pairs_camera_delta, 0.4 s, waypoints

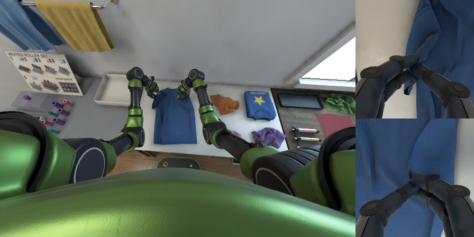R 41 -142 895, 0 40 92, 97 -21 9, 0, tips 0 -4 146, 12 5 147, -12 5 148. L -169 -164 874, 0 31 95, 99 13 -4, 0, tips 0 5 146, 12 -6 148, -12 -7 148. Base. Head 3 66. Camera 1600, 0 -41 -91

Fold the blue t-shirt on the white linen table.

R: position x=+24 y=-9 z=-15 rotation rx=+0.0 ry=+2.6 rz=+4.6 thumb thumb_x=+0 thumb_y=+26 thumb_z=-16 index index_x=+0 index_y=-19 index_z=-10 middle middle_x=+0 middle_y=-23 middle_z=-13 | L: position x=+1 y=+0 z=+0 rotation rx=-0.3 ry=+0.0 rz=+0.2 thumb thumb_x=+0 thumb_y=-28 thumb_z=-17 index index_x=+0 index_y=+23 index_z=-13 middle middle_x=+0 middle_y=+23 middle_z=-12 | base forward=+0 left=+0 turn_left=+0.0
